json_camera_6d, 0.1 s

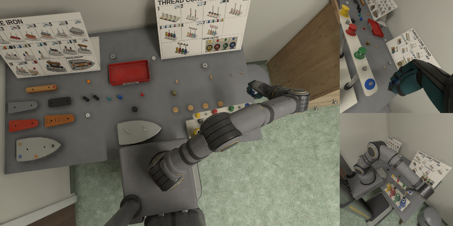R 332 -80 914, 0 19 98, -59 -79 16, 8, tips 12 28 105, 18 48 106, 3 49 105. Base. Camera 1095, 0 -20 -98
{"arm": {"position": [0.332, -0.080, 0.914], "rotation": [-0.809, 0.577, -0.112, -0.588, -0.794, 0.155], "gripper": 0.008, "thumb": [0.012, 0.028, 0.105], "index": [0.018, 0.048, 0.106], "middle": [0.003, 0.049, 0.105]}, "base": [0.000, 0.000, 0.000]}

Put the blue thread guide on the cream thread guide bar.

{"arm": {"position": [0.319, -0.042, 0.895], "rotation": [-0.905, 0.417, -0.088, -0.426, -0.887, 0.179], "gripper": 0.000, "thumb": [0.014, 0.045, 0.099], "index": [0.017, 0.038, 0.101], "middle": [0.004, 0.043, 0.102]}, "base": [0.000, 0.000, 0.000]}
